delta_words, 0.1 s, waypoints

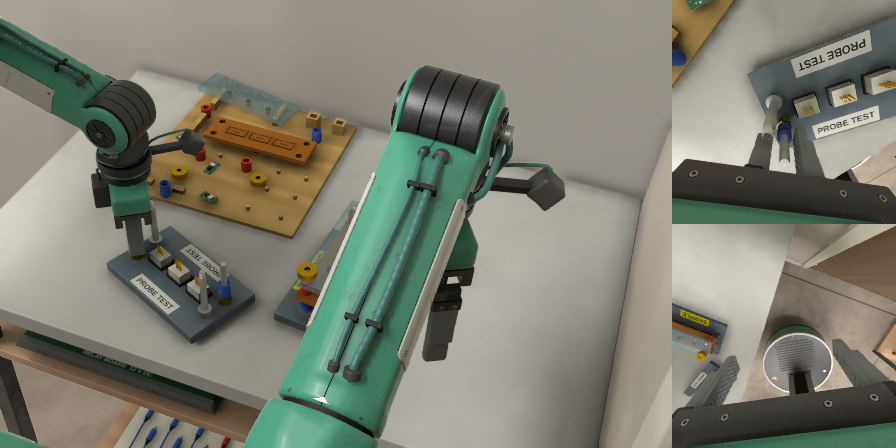R 107 617 565, 0 100 0, 15 0 -99, 110. L -239 868 891, -1 100 0, 27 0 -96, 23. Base. Camera 917, 3 68 73, 100 -5 0

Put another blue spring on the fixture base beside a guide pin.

R right 0 tipaway 0 L up 40 tipaway 0 B500500500
